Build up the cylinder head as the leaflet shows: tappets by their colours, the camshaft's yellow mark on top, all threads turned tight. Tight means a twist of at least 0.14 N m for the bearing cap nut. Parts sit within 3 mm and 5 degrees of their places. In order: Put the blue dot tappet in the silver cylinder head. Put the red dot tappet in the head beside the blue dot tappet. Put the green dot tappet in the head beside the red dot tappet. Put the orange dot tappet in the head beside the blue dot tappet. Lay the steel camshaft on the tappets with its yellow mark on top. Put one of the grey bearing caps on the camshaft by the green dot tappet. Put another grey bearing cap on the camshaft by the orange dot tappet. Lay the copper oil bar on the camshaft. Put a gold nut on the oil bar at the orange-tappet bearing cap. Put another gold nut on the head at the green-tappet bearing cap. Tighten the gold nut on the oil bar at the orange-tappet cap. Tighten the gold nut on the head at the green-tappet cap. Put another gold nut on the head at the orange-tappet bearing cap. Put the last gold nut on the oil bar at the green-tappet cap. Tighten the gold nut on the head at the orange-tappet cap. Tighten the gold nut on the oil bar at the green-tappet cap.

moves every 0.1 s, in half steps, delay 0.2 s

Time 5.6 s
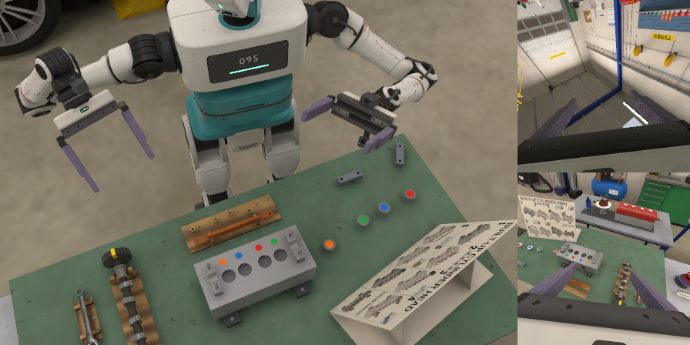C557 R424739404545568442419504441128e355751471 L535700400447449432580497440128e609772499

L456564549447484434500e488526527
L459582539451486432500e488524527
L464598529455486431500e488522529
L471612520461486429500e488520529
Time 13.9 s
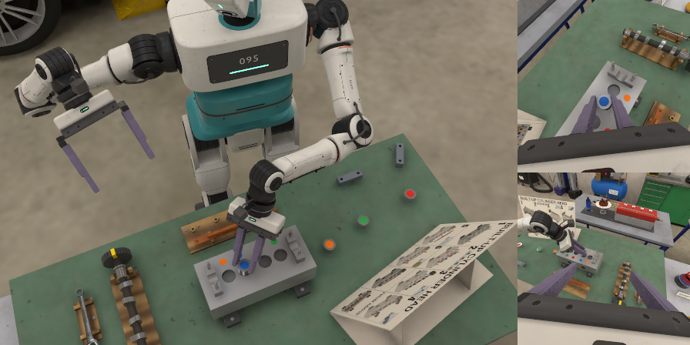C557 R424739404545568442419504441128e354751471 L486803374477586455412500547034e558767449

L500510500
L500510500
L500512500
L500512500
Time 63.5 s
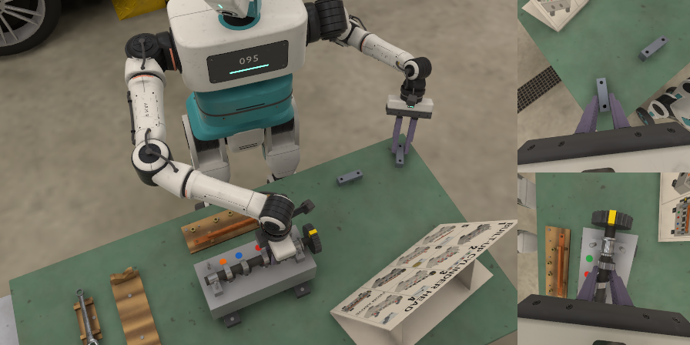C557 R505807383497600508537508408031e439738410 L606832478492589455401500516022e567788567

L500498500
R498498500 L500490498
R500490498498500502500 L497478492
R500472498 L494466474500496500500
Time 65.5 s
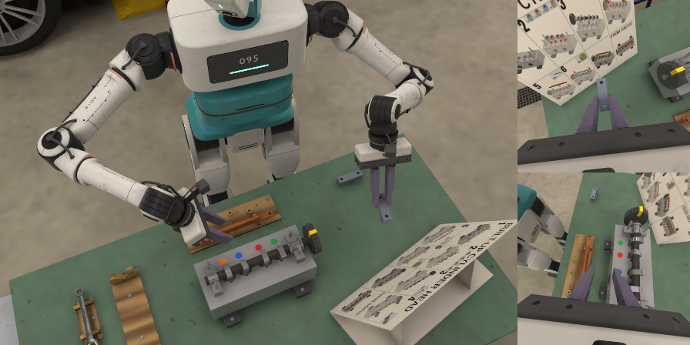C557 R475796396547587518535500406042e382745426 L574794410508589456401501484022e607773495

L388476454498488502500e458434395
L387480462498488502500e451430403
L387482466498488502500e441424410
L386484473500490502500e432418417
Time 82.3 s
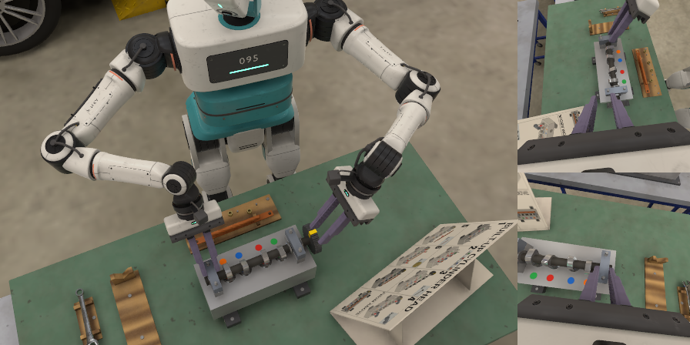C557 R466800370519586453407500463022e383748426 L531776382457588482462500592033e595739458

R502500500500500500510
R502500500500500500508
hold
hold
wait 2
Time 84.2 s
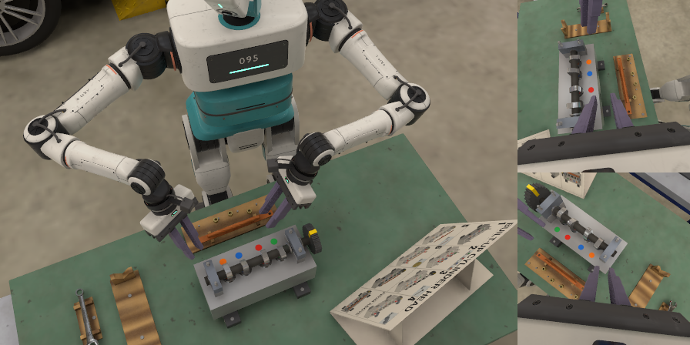C557 R456793381527594480441500419022e374741433 L499799405457588482462500592033e591751457

R458516523505440520500 L445570540
R457518519503440520500 L458554531
R455520517502438522500e500492498 L471536520
R459518517500442520500 L485520511
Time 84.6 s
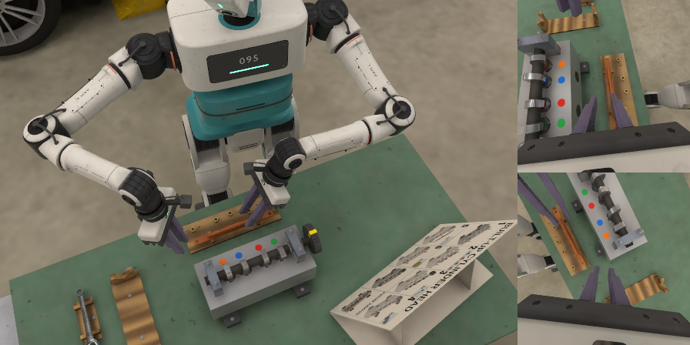C557 R447796386519598496483500401022e374741432 L486816414457588482462500592033e584761456

R465516515497450518500
R473514512497460514500
R483510507497472510500
R490506503498484504500 L500500498
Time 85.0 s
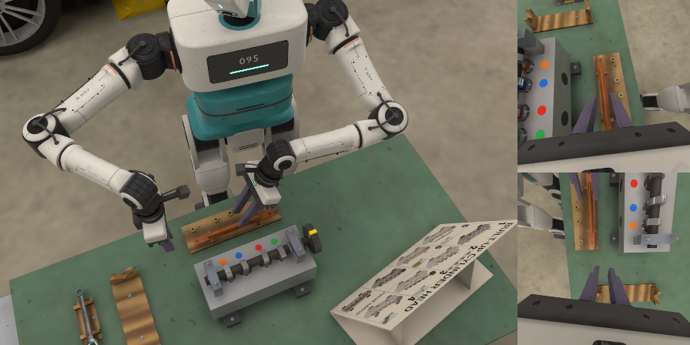C557 R438800390505600501525500403022e374740432 L482821417457588482462500592033e581765456

R496502500500494502500
hold
hold
hold
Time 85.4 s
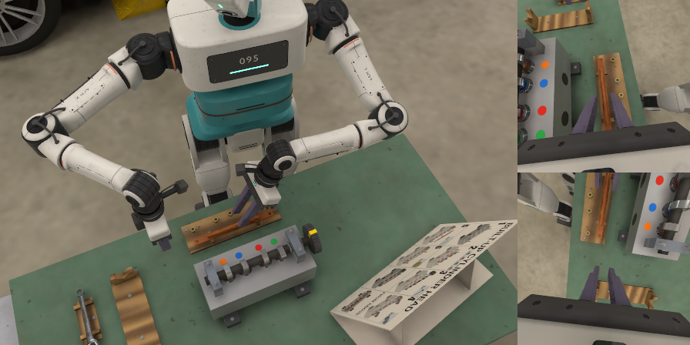C557 R436802391500600500539500408022e373740433 L482821417457588482462500592033e581764456

L496508500500502500500
L492516499
L488526497
L486532495
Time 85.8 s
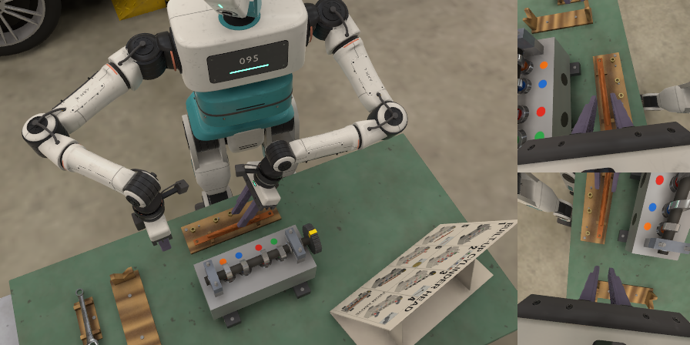C557 R436802391500600500539500408022e373740433 L481822417457588482462500593033e581765456

L485534493
L485530493
L490522497
L494514498
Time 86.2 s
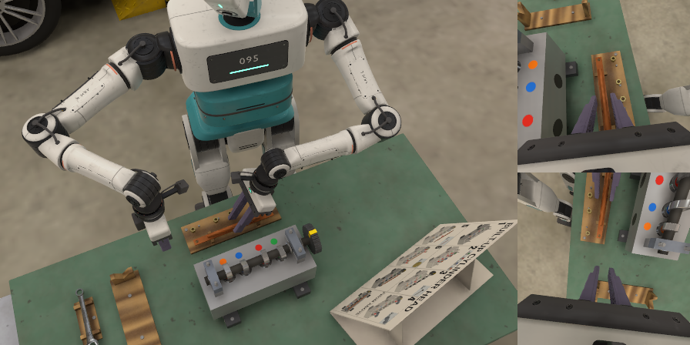C557 R436802391500600500539500408022e373740433 L478829416456588482463500593033e577768456

hold
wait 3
L500500498
hold
hold
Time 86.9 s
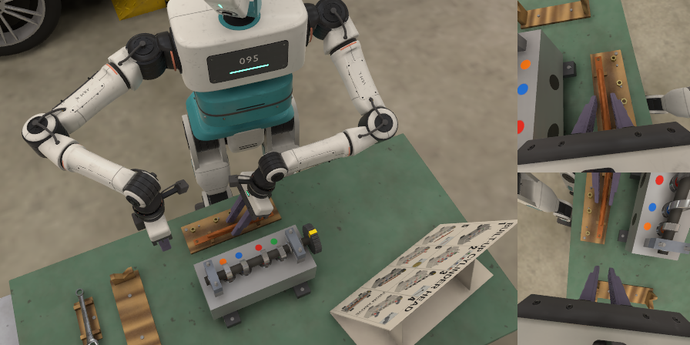C557 R436802391500600500539500408022e373740433 L477831416456588482462500593033e576769456

hold
L500500500500502500467
hold
hold
hold
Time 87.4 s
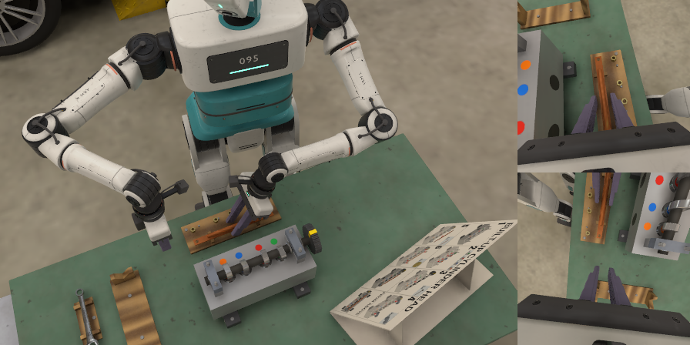C557 R436802391500600500539500408022e373740433 L477831415456588483463500593033e575769456

hold
hold
L502494498
L502486498
L503468490
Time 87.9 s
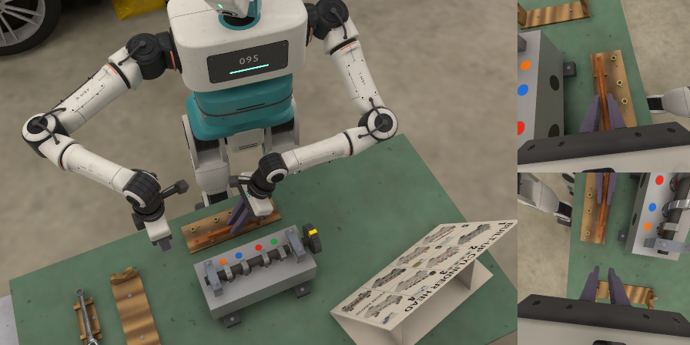C557 R436802391500600500539500408022e373740433 L477831415456588483463500593017e575769456

L508446479
R504502506 L515426465
R513504513 L518412448
R526508528 L523406438
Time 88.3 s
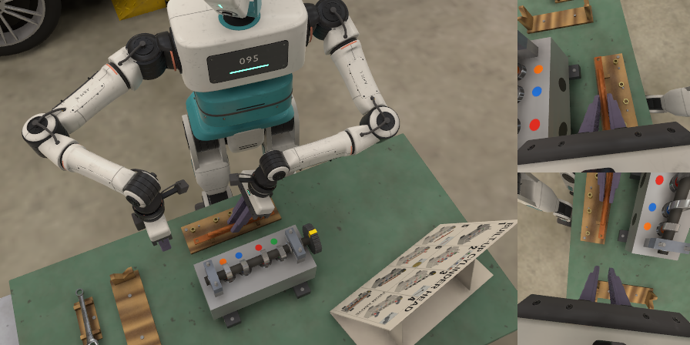C557 R436802391500600500539500408022e373740433 L478825413456588483463500593017e576766455

R542514545 L525404432
R555522560 L529408428
R565532569 L530414425
R568542573 L532430419500498500500
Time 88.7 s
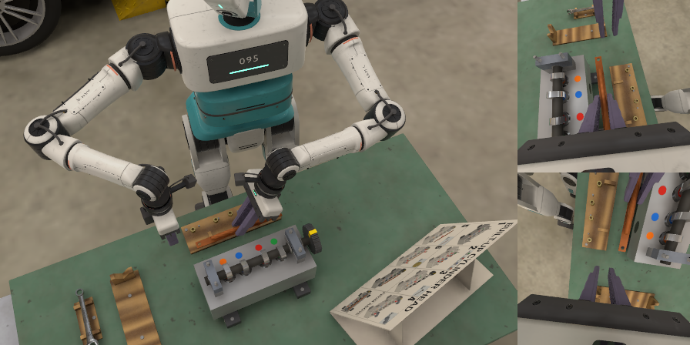C557 R441804397500600500539500408022e375741432 L483805400456588483463500593017e576755450

R566548571 L533452411
R557550564 L534478413
R552548556 L528502426
R542540545 L522518448
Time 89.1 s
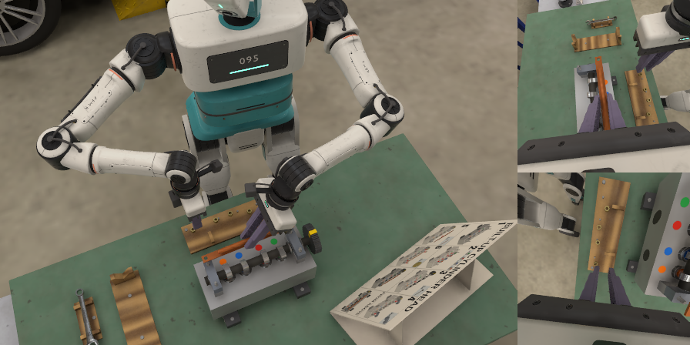C557 R455812412500600500539500408022e382747427 L490790383456588484463499593017e572745445

R526528528e521516490 L512520473
R513516515e508506495 L505514490
Re502500498
R502500502
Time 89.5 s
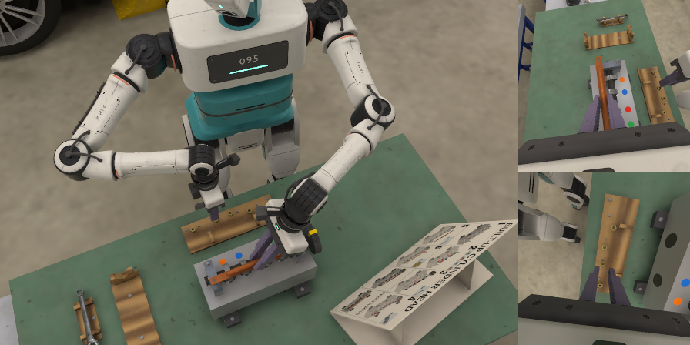C557 R464821422500600500539500408022e389753423 L494792371456588483463499593017e566744443

L500500500
hold
L500500500
L502502502500502500500
L502504502
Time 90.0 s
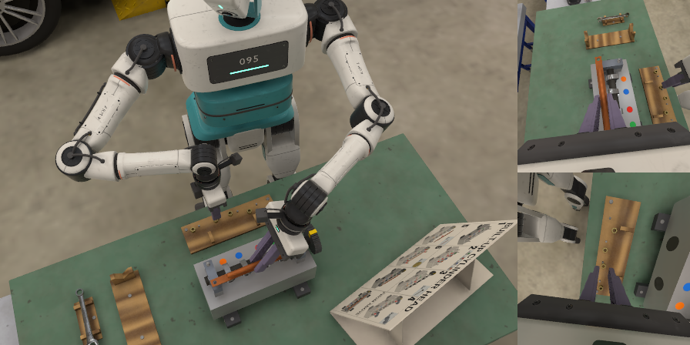C557 R465822423500600500539500408022e390753423 L494793371457588483463500593017e566744443

L502506502
L500510500
L500510500
L498510500
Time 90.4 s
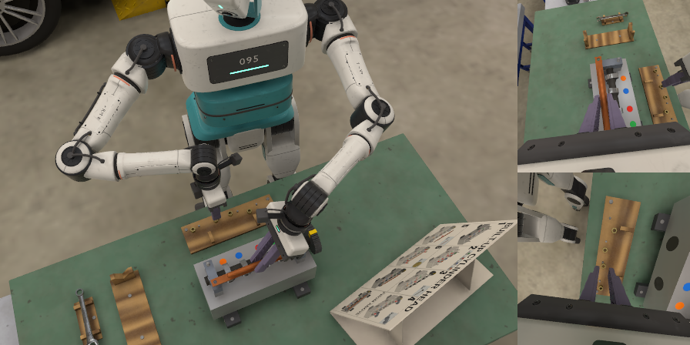C557 R465822422500600500539500408022e390753423 L495794371456588483464500593017e566745444

L498510500
L500510500
L500508500
L500508500
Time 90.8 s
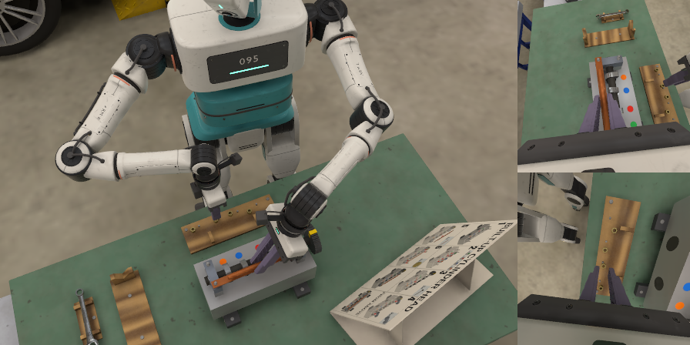C557 R465822422500600500539500408022e390753423 L494796371457589483463500593017e566746444

L500510500
L500508500
L500506500
hold
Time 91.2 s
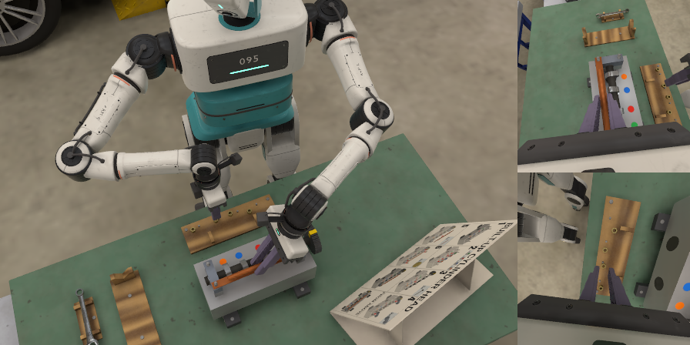C557 R465822423500600500539500408022e390753423 L494798371456588483463500593017e566747444

hold
R500508500
R500518500
R498530500
R498536500
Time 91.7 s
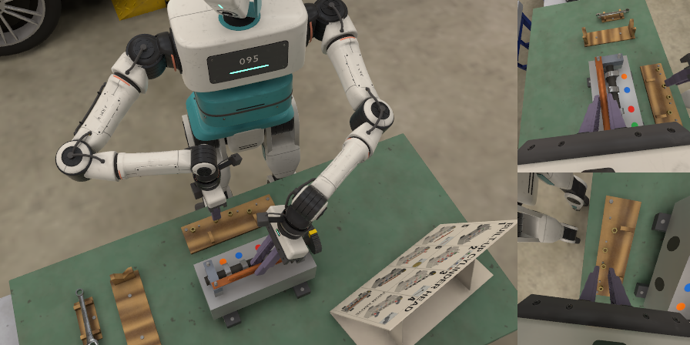C557 R465823423500600500539500408022e390753423 L494798371456588483463500593017e566747444

R500538500
R502534498498500500500
R500526500
R500516500
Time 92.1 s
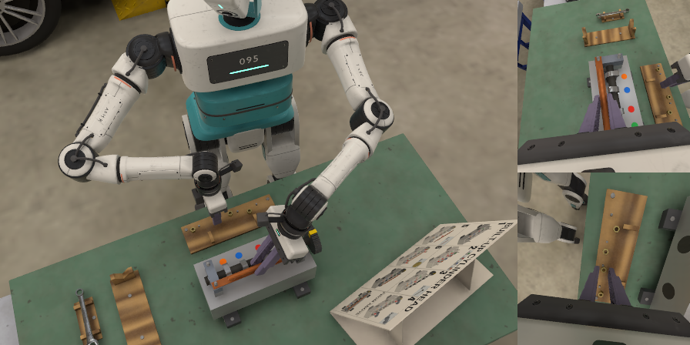C557 R465829423500600501539501408022e390756424 L494798371456588483463500593017e566747444

hold
hold
hold
L500500500500500500500
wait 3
L500500500500500500510
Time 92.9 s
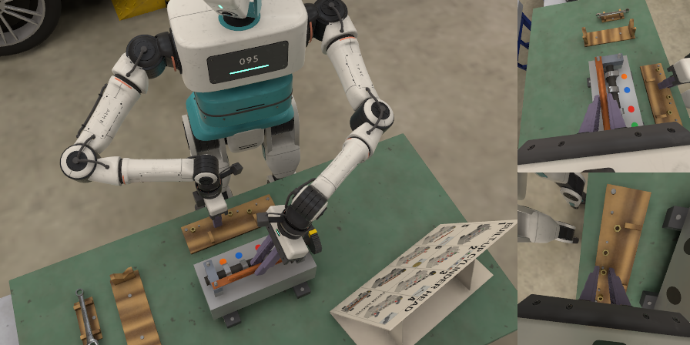C557 R465833423500600500539500408022e390758424 L494798371456588483463500593017e567747444

L500500500500500500508
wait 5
L502496502
L508488503
L515476509500498498500
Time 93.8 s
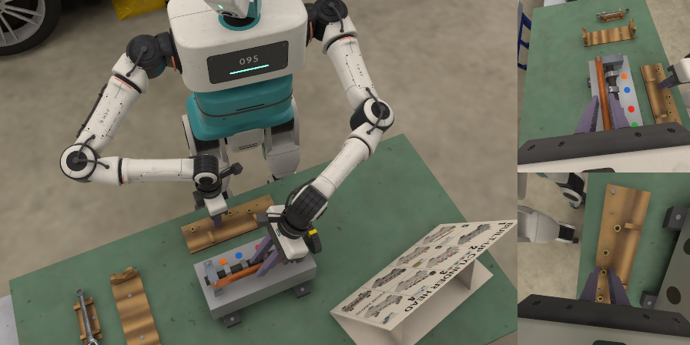C557 R465833423500600500539500408022e390758424 L494798371456588483463500593025e567747444

L520466521502496496500
L529460538505490490500
L539464559509482485497
L544476581511476481500
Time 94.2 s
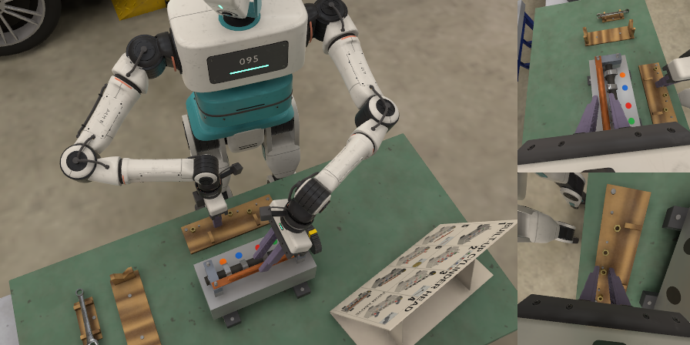C557 R465833423500600500539500408022e390758424 L497794373458589482462500592025e570745445

L547492595514472477500
L550506603518470477500
L550516605518470477500
L550524605520470478500
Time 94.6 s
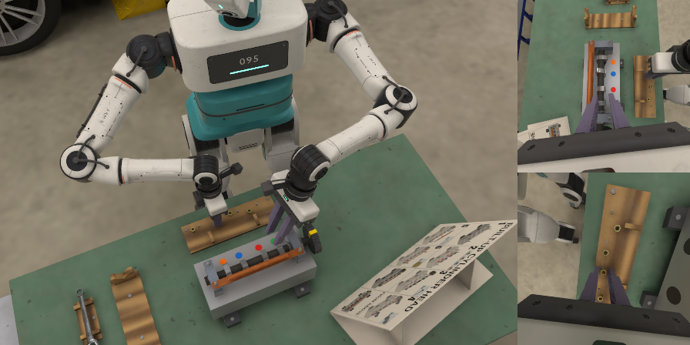C557 R465833423500600500539500408022e390758424 L506788389473595483446500584022e581740449

L548528601521470480500
L543530593521474482500
L534528580517478485500
L522520554513484489500
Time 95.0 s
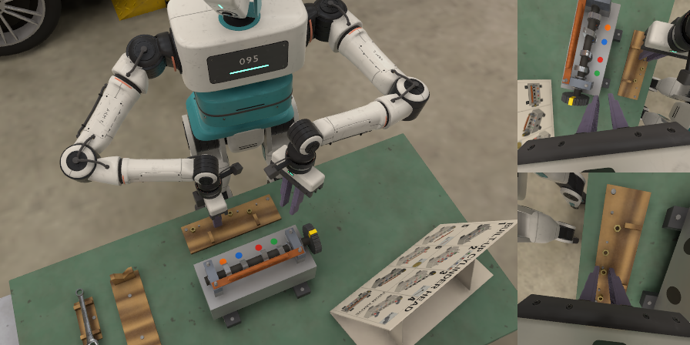C557 R465833423500600500539500408022e390758424 L517792412491599491429500570022e588739453

L512512529510492493500
L505504512
hold
hold
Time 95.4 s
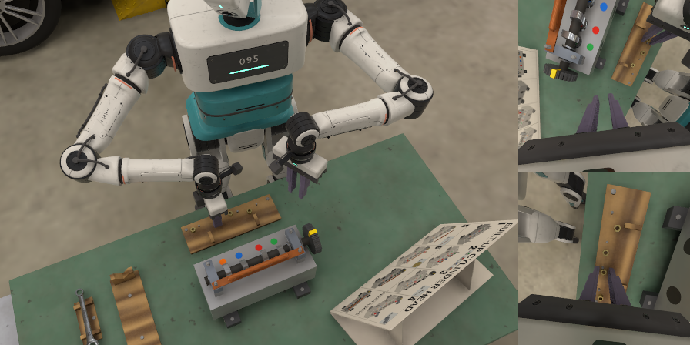C557 R465833423500600500539500408022e390758424 L522796423500600499421501561022e590740454

hold
R500500500500500500478
hold
hold
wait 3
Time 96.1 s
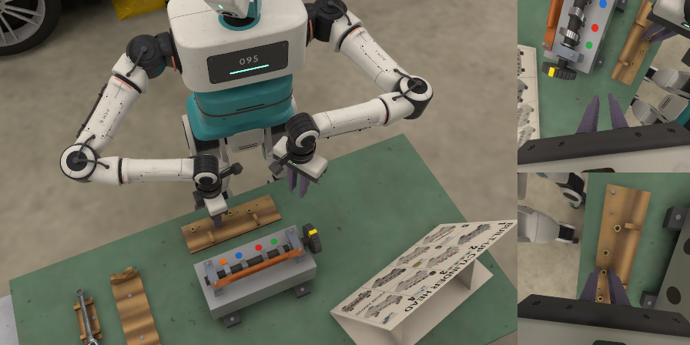C557 R465833423500600500539500408022e390758424 L523797424501600500421500561022e590740454

R500498500
R500490498500498498500
R501476492500494498500
R502458480500484500500
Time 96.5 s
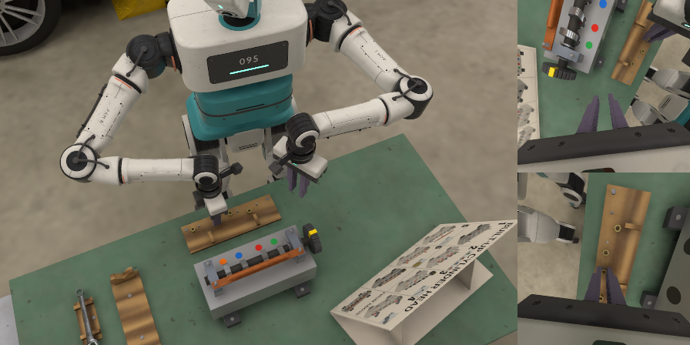C557 R465833423500600500539500408012e390758424 L523797424500600500421500561022e590740454

R503444462500472502500
R504432442500458502500
R506424425500446500500
R508422417500440500500
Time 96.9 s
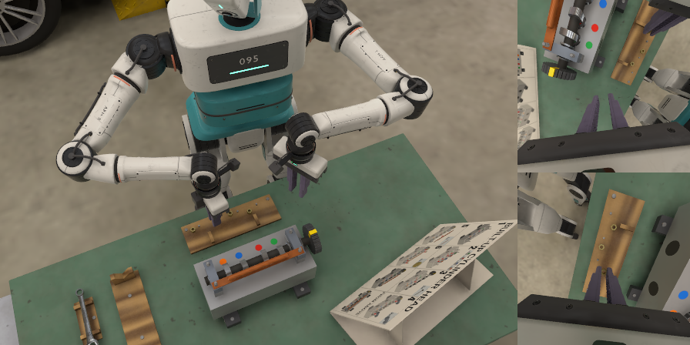C557 R465823416500600500553500415012e390753423 L523797424500600500421500561022e590740454

R507424413500436502500 L496502500
R507424411500436502500 L484504501
R507426409500436500500 L462510503
R507430407498436500500 L434520505
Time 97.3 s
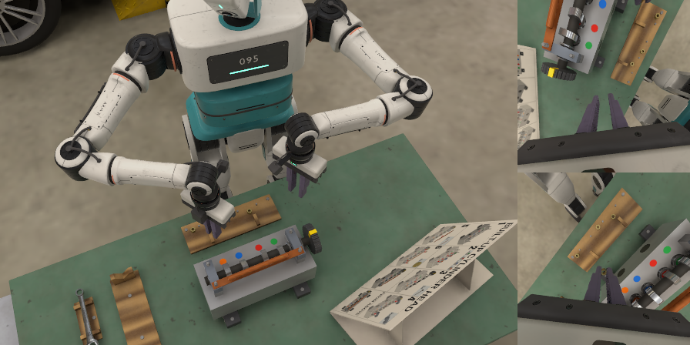C557 R467806398500600501585500447012e393744419 L522797424501600500421500561022e590740454

R507438405498436500500 L412530507
R509454401498436500500 L398540508
R507472405498440500500 L394548508
R506496417498450500500 L396558508
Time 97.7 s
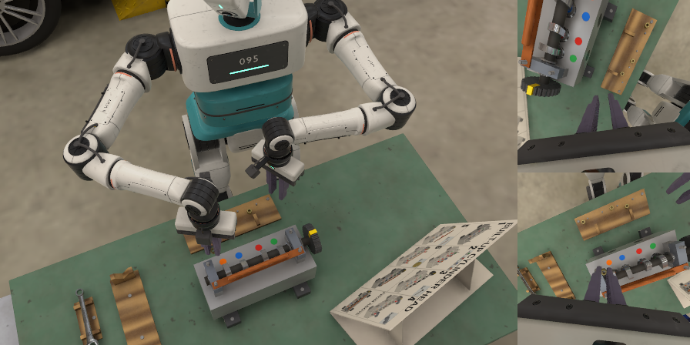C557 R468791378501600501600499492012e402736414 L506802425501600501421500561022e580742448

R503510438496464500500 L400562508
R501518464496480500500 L412562507
R501516484498492502500 L430552505498500502500
L452538504
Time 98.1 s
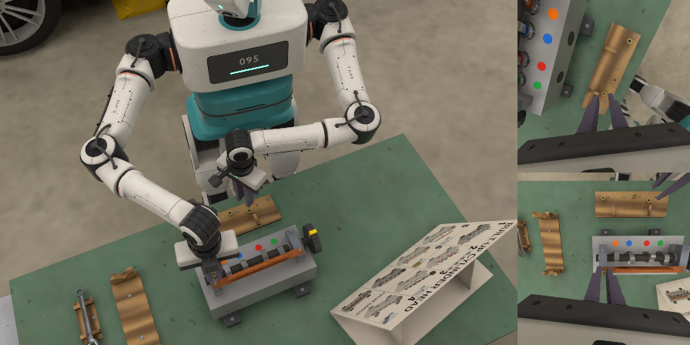C557 R470790363501600501597499523012e413733411 L487813427501600501421500561022e559748442

L474522500
L490510501
L498502500
hold
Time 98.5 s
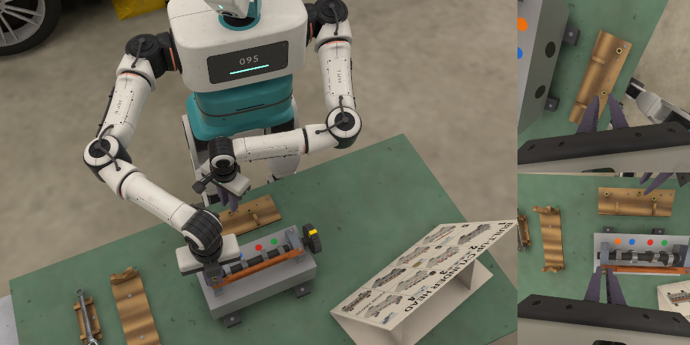C557 R470792361500600500596500527012e414734411 L475822428501600500421500561022e549752442

hold
L500512498
L500526498
L498538498500498502500
L498546498
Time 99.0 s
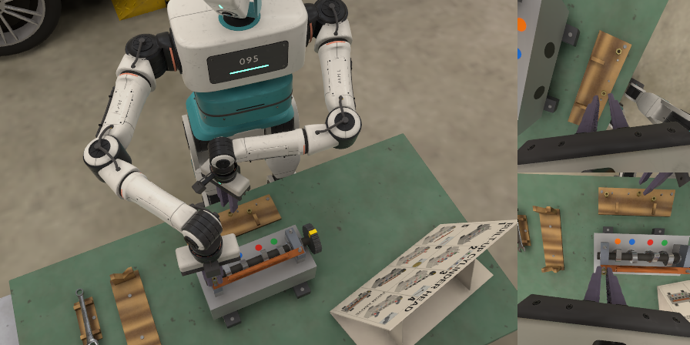C557 R470792361500600500596500526012e414734411 L475823428500600500421500561022e549753442

L502540500
L500526500
hold
hold
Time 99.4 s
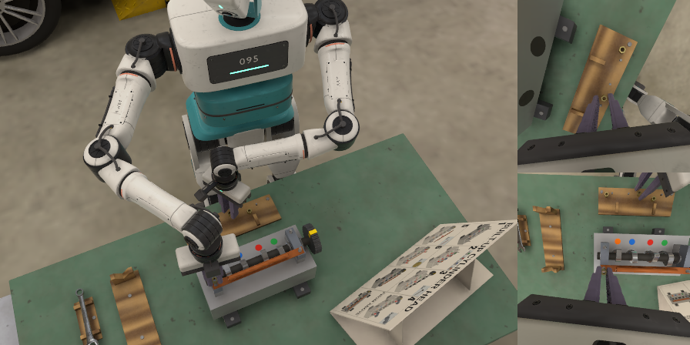C557 R470792361500600500596500526012e414734411 L475831427500600500420499560022e548757444

L500500500
hold
L500500500500500500478
hold
hold
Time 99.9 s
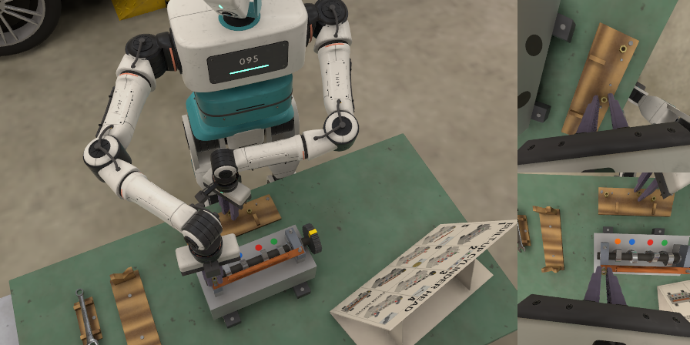C557 R470792361500600500596500526012e414734411 L475833427499600500420499560022e548758444

hold
hold
L500492500
L502482498500496500500
L511464491500480500500
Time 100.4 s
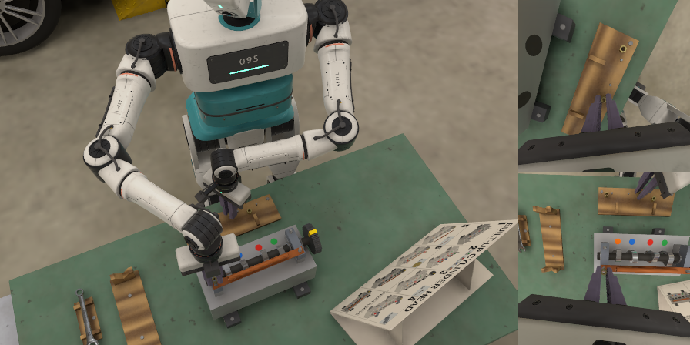C557 R470792361500600500596500526012e414734411 L475833427499600500420499560012e548758444

L523448482500462500500
L536436473500440500500
L547430464500420498500
L555428458502408498500
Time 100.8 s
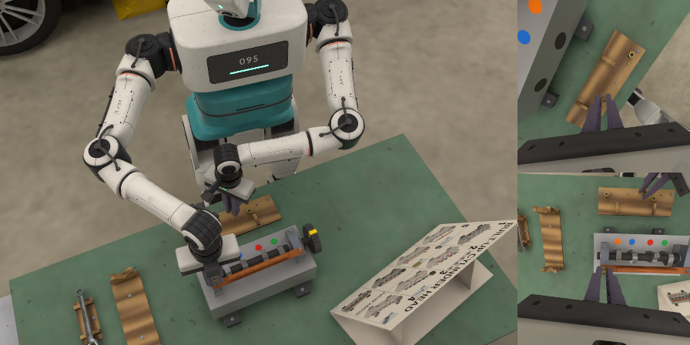C557 R470792361500600500596500526012e414734411 L477826425499600500412499548012e551755443

L561430453500402500500
L563434451500400500500
L563436451500402498500
L564438451502402498500
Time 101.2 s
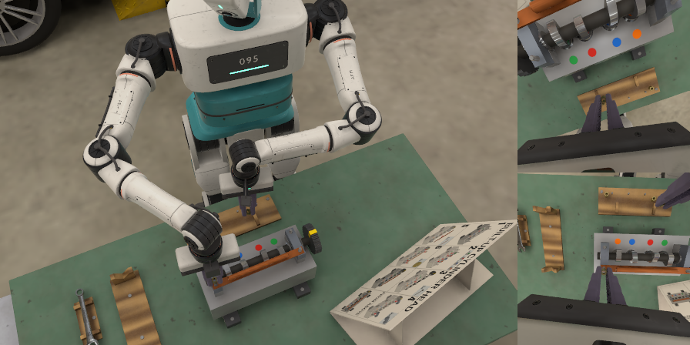C557 R470792361500600500596500526012e414734411 L491808415499600499403499474012e560749443

L566440449500400500500e532452502
L566446449500402500500e530458504
L563456451500408500500e524460504
L553476458500422498500e518466505
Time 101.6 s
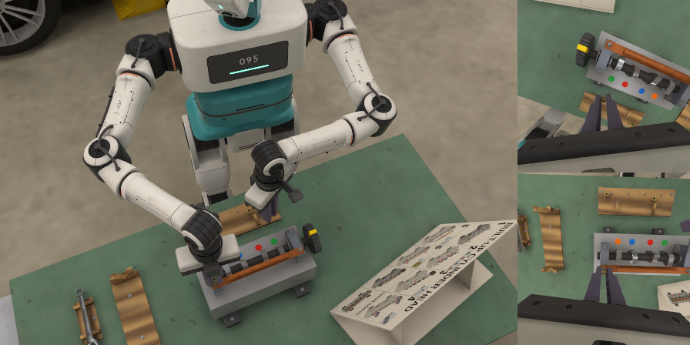C557 R470792361500600500596500526012e414734411 L505795404500600500447500415012e567742443

L544494467500440498500e512478503
L527508480500464500500
L513514489498482500500
hold
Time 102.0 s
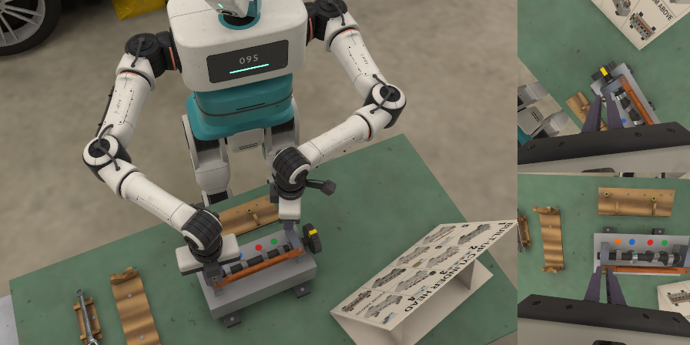C557 R470792361500600500596500526012e414734411 L515790397500600500493500400012e571735444

hold
hold
R500502500 L500502500
R500504500498500498500 L498504500502500500500
R500506500 L498506500
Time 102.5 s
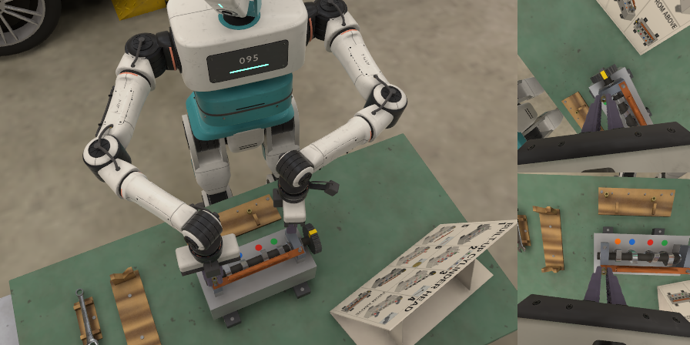C557 R470792361500600500596500526012e414734411 L517792395500600499502499400012e572735445

R500508500 L500508500
R500510500 L500510500
R500512500 L500510500
R500512498 L500508500
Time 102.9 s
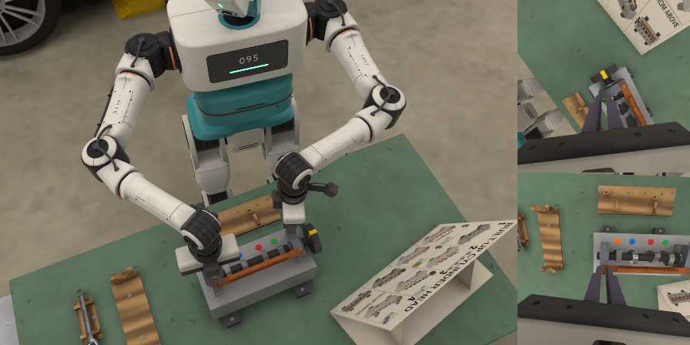C557 R470793361501600500596499526012e413734411 L516793395500600500502500400012e572736444

R500512500 L500508500
R500508500 L500510500
R500504500 L500510500
L500508500
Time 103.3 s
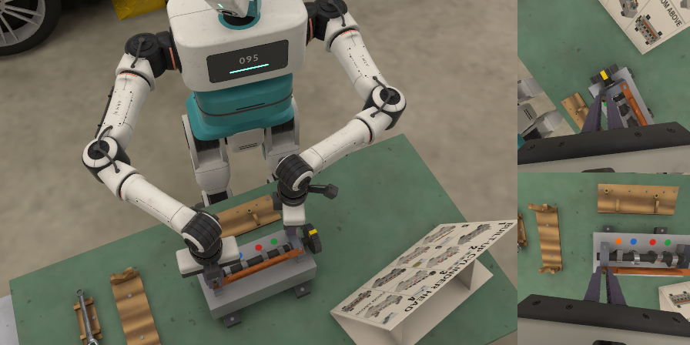C557 R470796361501600500596499526012e413736411 L516795395500600500501500400012e572737445

hold
hold
R500502500500546500500 L500504500500548502500
R500502500500594500500 L500504500500596502500
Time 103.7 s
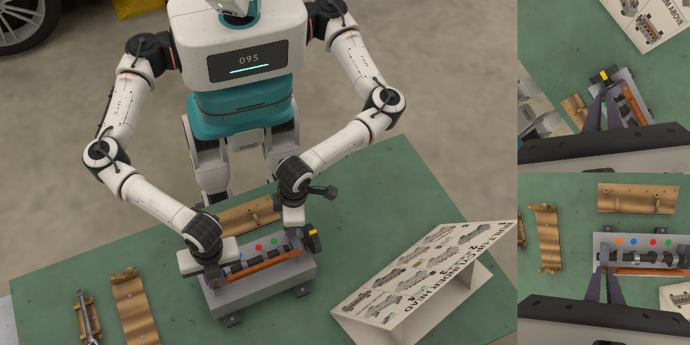C557 R470796361501600499596500526012e413736411 L516797395500600500502500400012e572738445

R500502500500614500500 L500504500500614500500
R500502500500614498500 L500504500500616500500
R500502500500614498500 L500504500500616500500
R500502500500614498500 L500504500500616500500
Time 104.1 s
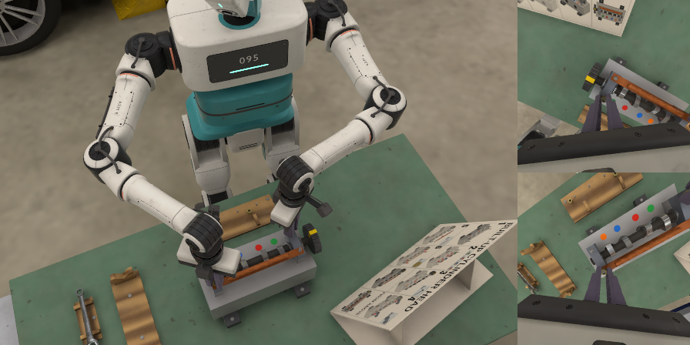C557 R470796361500600499592500461012e414736411 L516797395500600500439500420012e572737445

R500502500500616498500 L500504500500616500500
R500502500500616498500 L500504500500616500500
R500502500500614498500 L500504500500616500500
R500502500500614498500 L500504500500616500500
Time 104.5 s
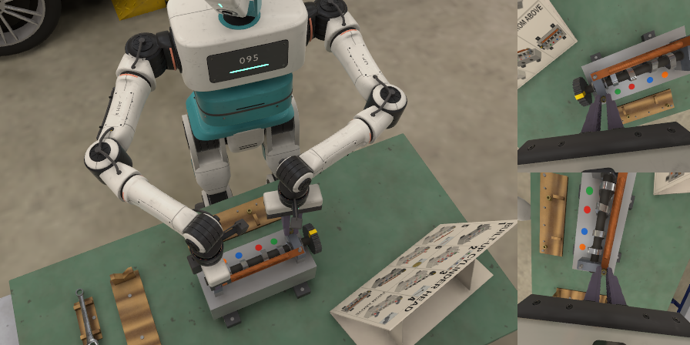C557 R470796361500600500530500405012e414737411 L516797395500600500400500494012e572736445

R500502500500614498500 L500504500500616500500
R500502500500616498500 L500504500500616500500
R500502500500616498500 L500504500500616500500
R500502500500614498500 L500504500500616500500
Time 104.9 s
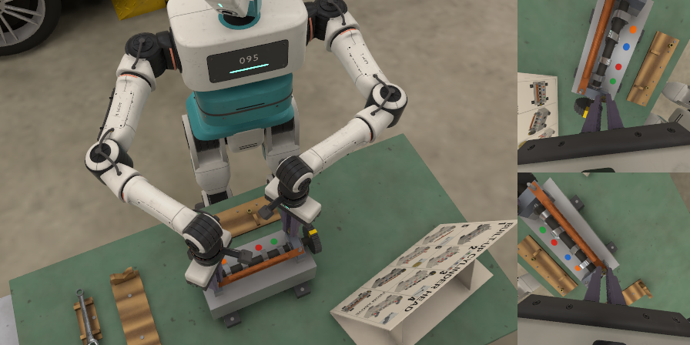C557 R470796361500600500448500415012e414738411 L516797395500600500430500572012e572735445

R500502500500614500500 L500504500500616500500
R500502500500614500500 L500504500500616500500
R500502500500614498500 L500504500500616500500
R500502500500616498500 L500504500500616500500
